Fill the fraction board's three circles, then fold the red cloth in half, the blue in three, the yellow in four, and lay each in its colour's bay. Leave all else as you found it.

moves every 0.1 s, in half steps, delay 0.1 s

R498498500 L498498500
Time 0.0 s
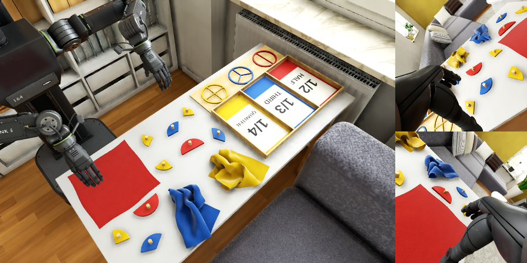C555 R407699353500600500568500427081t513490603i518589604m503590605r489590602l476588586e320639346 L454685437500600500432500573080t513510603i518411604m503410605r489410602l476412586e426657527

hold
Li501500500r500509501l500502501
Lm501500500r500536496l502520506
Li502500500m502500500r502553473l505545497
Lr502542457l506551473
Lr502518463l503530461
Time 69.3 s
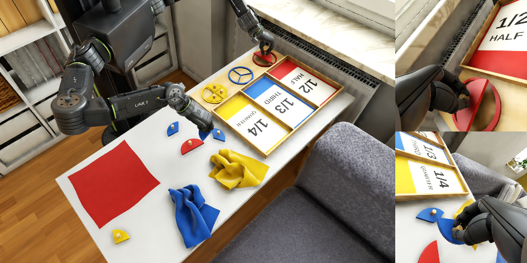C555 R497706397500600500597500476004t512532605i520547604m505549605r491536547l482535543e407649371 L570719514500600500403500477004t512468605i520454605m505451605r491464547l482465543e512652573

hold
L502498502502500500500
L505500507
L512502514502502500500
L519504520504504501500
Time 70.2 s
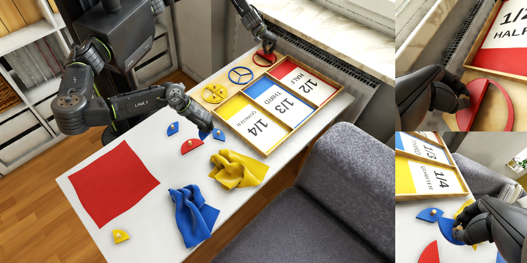C555 R497706397500600500597500476003t513532605i520547605m504548605r491536547l482535543e407649371 L575720517499600502402500479004t512468605i520454605m505451605r491464547l482465543e512653573

L508510510
L503508505e502514500
hold
hold
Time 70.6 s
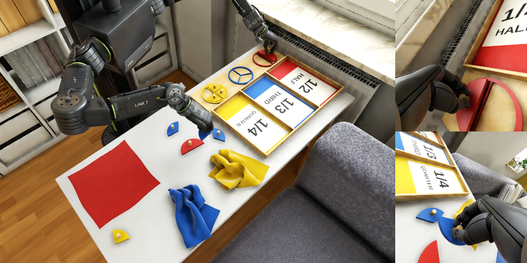C555 R497706397500600500597500476003t513532605i520547605m504548605r491536547l482535543e407649371 L576722519499600503402500481003t512468605i521454605m504451605r491464547l482465543e512654573

hold
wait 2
L498500500
hold
L498502502
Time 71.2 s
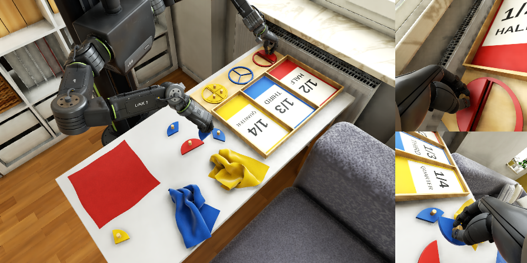C555 R497706397500600500597500476003t513532605i520547605m504548605r491536547l482535543e407649371 L576722519499600503402500481003t512468605i521454605m504451605r491464547l482465543e512655574

L498504502
L498506502
L498508502
L498508500
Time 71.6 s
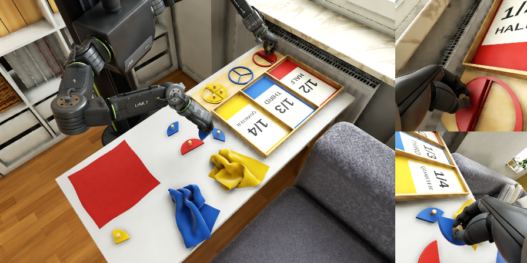C555 R497706397500600500597500476003t513532605i520547605m504548605r491536547l482535543e407649371 L576723519499600503402500481003t512468605i521454605m504451605r491464547l482465543e512655574

L498506500
hold
hold
hold
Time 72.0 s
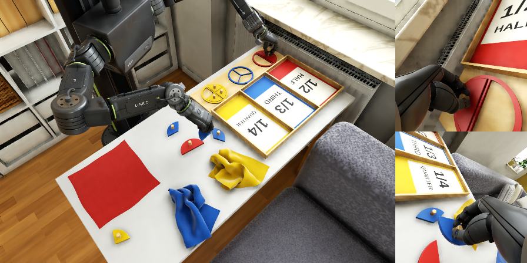C555 R497706397500600500597500476003t513532605i520547605m504548605r491536547l482535543e407649371 L576724519499600503402500481003t512468605i521454605m504451605r491464547l482465543e512656573

Lt501493498i499502500m500504498
Lt500498500i500501500m500501500
Lt500501500i500499500m500499500
Rt500512496 Lt500501500m500499500
Lt500502500i500498500m500498500
Lt500503500i500497500m500498500
Lt500507500i500494500m500494500r500501501l500500501
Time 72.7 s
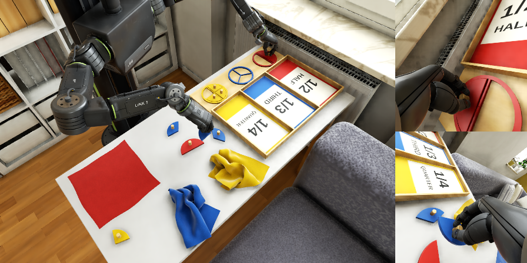C555 R497706397500600500597500476003t513532605i520547605m504548605r491536547l482535543e407649371 L576724519499600503402500481007t512470605i521452605m504449605r491464547l482465543e512656573

Lt500511500i500489500m500490500r500501504l501502502
Lt500509499i499491500m501493500r500501503l501502504
Lm501497500l500501503
Lr501502503
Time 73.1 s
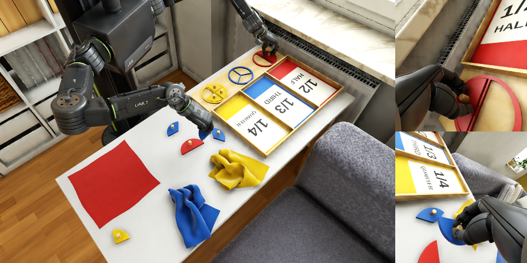C555 R497706397500600500597500476003t513532605i520547605m504548605r491536547l482535543e407649371 L576724519499600503402500481026t512480605i521442605m505440605r491465550l482467545e512656573

Lt501500500l500500501
Ll500500501
Lr500499503l501500503
hold
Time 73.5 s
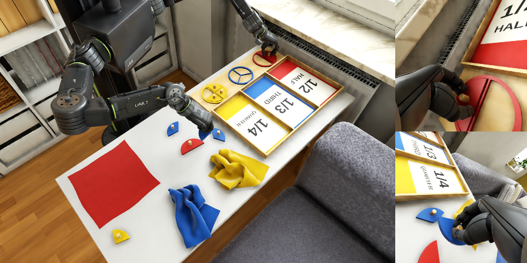C555 R497706397500600500597500476003t513532605i520547605m504548605r491536547l482535543e407649371 L576724519499600503402500481028t513481604i520440605m505440605r492467553l482467548e512656573

hold
hold
L498492500
L498484500
L496472499
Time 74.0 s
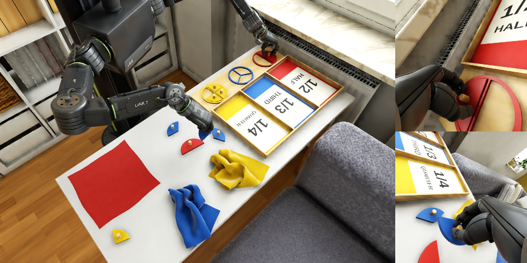C555 R497706397500600500597500476003t513532605i520547605m504548605r491536547l482535543e407649371 L576724519499600503402500481028t513481604i520440605m505440605r492466556l482467550e512656573

L494464497
L487462492
L480468484
L477478482
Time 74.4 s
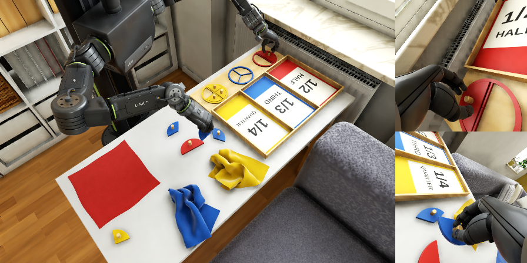C555 R497706397500600500597500476003t513532605i520547605m504548605r491536547l482535543e407649371 L575719518499600503402500481028t513481604i520440605m505440605r492466556l482467550e512655574

L481484482
L486490487
hold
hold
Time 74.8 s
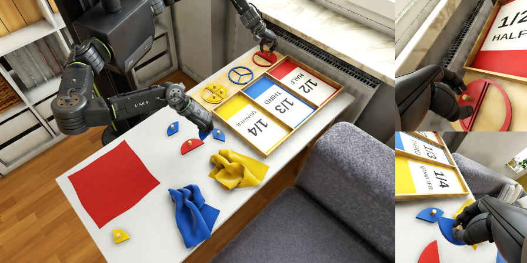C555 R497706397500600500597500476003t513532605i520547605m504548605r491536547l482535543e407649371 L573717516499600503402500481028t513481604i520440605m505440605r492466556l482467550e512654574

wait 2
R502500511500498500500
R508500526
R517502552500494500500
R527504574500490500500
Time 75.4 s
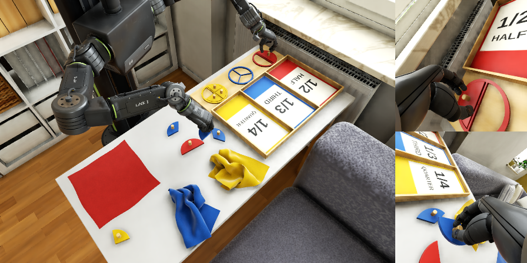C555 R498706398500600500597500477003t513532605i520547605m504548605r491536547l482535543e408649371 L572717516499600503402500481028t513481604i520440605m505440605r492466556l482467550e512654574

R536504594500488500500
R540506607500486500500e584488529
R543506613500486498500e591488537
R542506615500486498500e590490541
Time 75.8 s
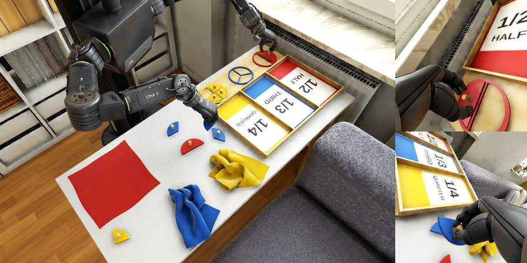C555 R503707410499600499598500482003t513532605i520547605m504548605r491536547l482535543e418648374 L572717516499600503402500481028t513481604i520440605m505440605r492466556l482467550e512654574

R542506615502486498500e591494547
R542506615502484500500
R542506615502484500500
R542506615500484498500
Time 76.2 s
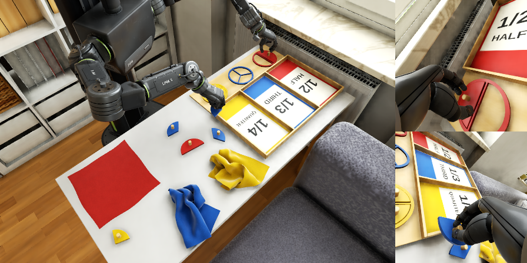C555 R510708428500600500599500489003t513532605i520547605m504548605r491536547l482535543e432646381 L572717516499600503402500481028t513481604i520440605m505440605r492466556l482467550e512654574

R542506615500486498500e584504566
R542506615500486498500t499512496m501493497e581502571
R542506615500486498500
R542506615500484498500
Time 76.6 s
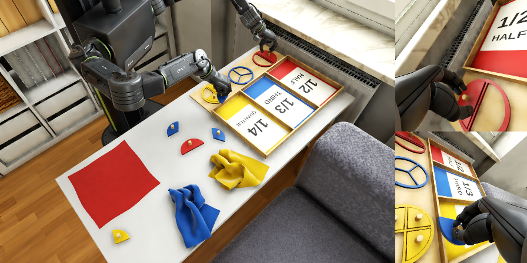C555 R517709445500600500600500497003t513532605i520547605m505549605r491536547l482535543e445647390 L573717516499600503402500481028t513481604i520440605m505440605r492466556l482467550e512654574

R541506613500484498500
R541506613502484498500
R541506611502486498500e559512588
R540508607502486498500e555516589
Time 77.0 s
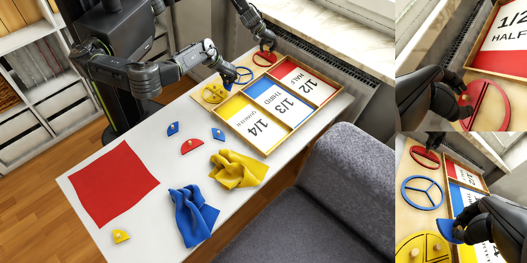C555 R524711463500600499600500506004t512532605i520547605m506549606r491536547l482535543e456648402 L573717516499600503402500481028t513481604i520440605m505440605r492466556l482467550e512654574

R536512594500488498500
R529518578t501513496m499493497e537534566
R524526559500494498500e528550548
R519532544e522564534
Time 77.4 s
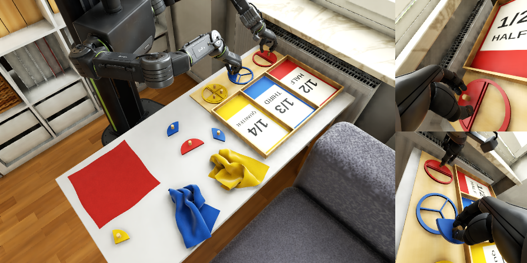C555 R530713478500600500599500512004t512532605i520547605m506549606r491536547l482535543e463651415 L573717516499600503402500481028t513481604i520440605m505440605r492466556l482467550e512654574

R516534533500496498500e517568527
R513534529t502512496m500492496e512570523 Le503498494
R510526522e509558518
R505520515e505548515 Le500500500
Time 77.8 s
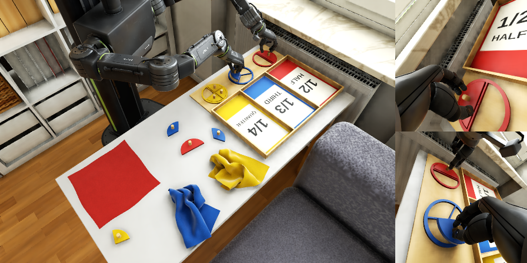C555 R533718484500600500599500514003t512532605i520547605m505549606r491536547l482535543e466660420 L573717516499600503402500481028t513481604i520440605m505440605r492466556l482467550e512654574

R503512509
R499506504
hold
hold
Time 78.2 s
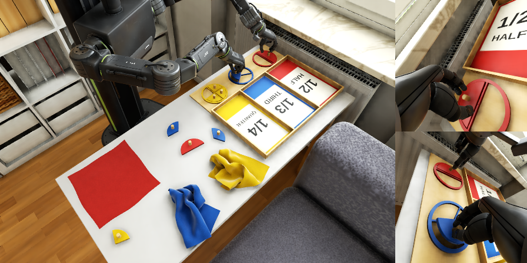C555 R534720486500600500599500514004t513532605i520547605m506549606r491536547l482535543e467666421 L572717516499600503402500481028t513481604i520440605m505440605r492466556l482467550e512654574

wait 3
R496498497
hold
hold
Rt502513495i498496499m499492496
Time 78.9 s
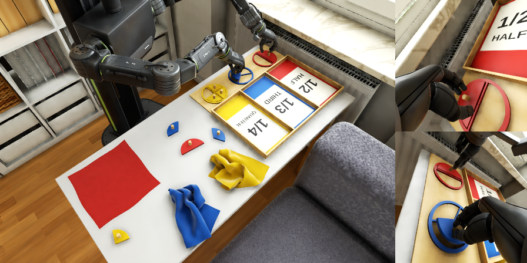C555 R534720486500600500599500514004t513532605i520547605m506549606r491536547l482535543e467666421 L573717516499600503402500481028t513481604i520440605m505440605r492466556l482467550e512654574

hold
hold
R496500499500500502500
R496502499498502502500e501518506
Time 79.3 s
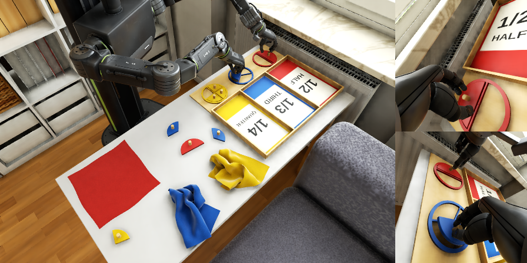C555 R534720486500600500599500514004t513533605i519549605m505549606r491536547l482535543e467666421 L573717516499600503402500481028t513481604i520440605m505440605r492466556l482467550e512654574

R494504501495502503500e501520506
R494506501495504503500e502524511 Le503498494
R494508501495504503500
R496504501495502503500
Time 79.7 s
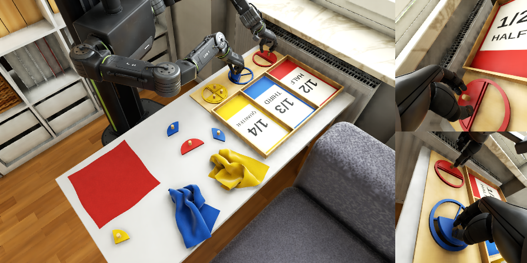C555 R533721486499600498599502513004t513533605i519549605m505549606r491536547l482535543e467668422 L573717516499600503402500481028t513481604i520440605m505440605r492466556l482467550e512654574

hold
R496502499
hold
Rt501511496i499494498
hold
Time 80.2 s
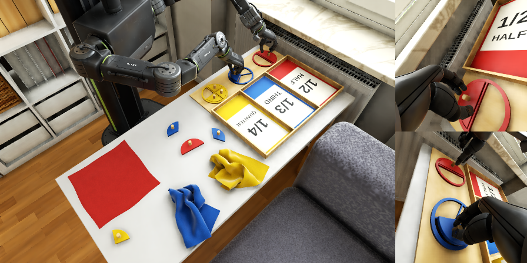C555 R533722486497600496599503513004t513533605i519549605m505549606r491536547l482535543e467669423 L573717516499600503402500481028t513481604i520440605m505440605r492466556l482467550e512653574

hold
hold
R498498500500498498500
R498500500502494498500
R498500500502490498500e495516491
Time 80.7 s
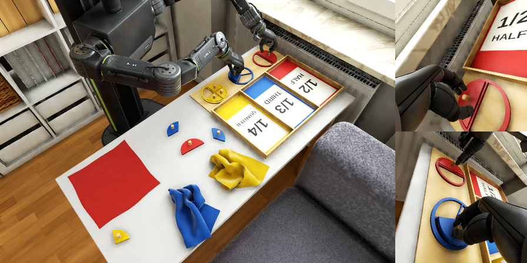C555 R533722486497600496599503513004t513532605i520548605m505549605r491536547l482535543e467669423 L573717516499600503402500481028t513481604i520440605m505440605r492466556l482467550e512653574

R498500500502488498500e495528493
R498500500502488498500
R498500500502490498500
R496500499502492498500
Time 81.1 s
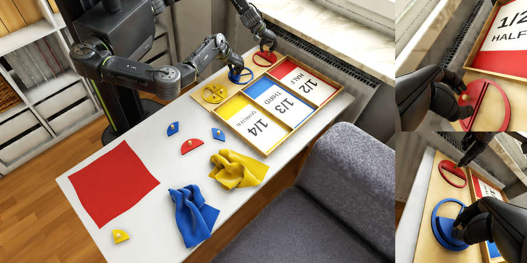C555 R533722486498600497598502519004t513532605i520548605m505549605r491536547l482535543e467672421 L573717516499600503402500481028t513481604i520440605m505440605r492466556l482467550e512653574

hold
hold
Rt500511496
hold
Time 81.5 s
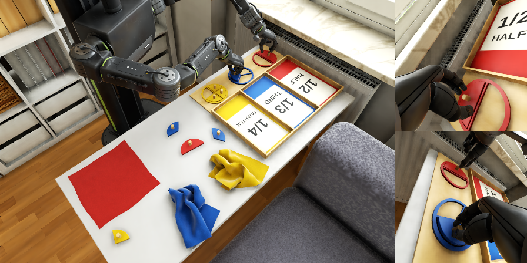C555 R533722487499600498598502521004t513532605i520548605m505549605r491536547l482535543e466673420 L573717516499600503402500481028t513481604i520440605m505440605r492466556l482467550e512653574

hold
R498500498
R498502498
R498504498
R498506500
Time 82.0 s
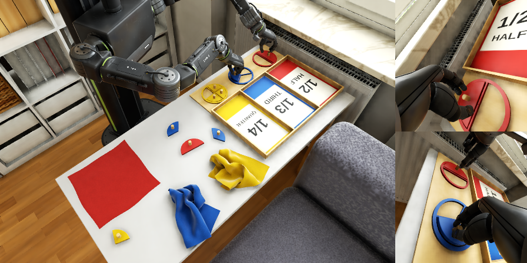C555 R533723486499600498598502521004t513532605i520548605m505549605r491536547l482535543e466673420 L573717516499600503402500481028t513481604i520440605m505440605r492466556l482467550e512653574

R498508500
hold
R498504500
R498502500
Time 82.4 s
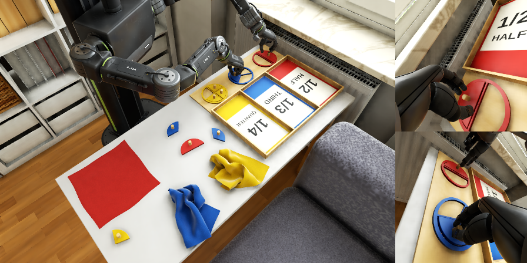C555 R533724486499600498598502521004t513532605i520548605m505549605r491536547l482535543e466674420 L573717516499600503402500481028t513481604i520440605m505440605r492466556l482467550e512653574

hold
hold
Rt500510497i499497499m500494498
Rt500503499i500499500m500498499
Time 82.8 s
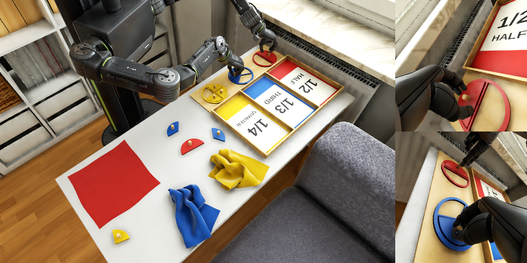C555 R533724486499600498598501521005t513531605i520548605m505549605r491536547l482535543e466674421 L572717516499600503402500481028t513481604i520440605m505440605r492466556l482467550e512653574

Rt500499500i500501500m500501500
Rt500499500i500501500m500502500
Rt500499500i500502500m500503500
Rt500498500i500503500m500503500
Rt500494500i500506500m500505500r500499501l500500501
Rt500489499i500510500m500509500r500498503
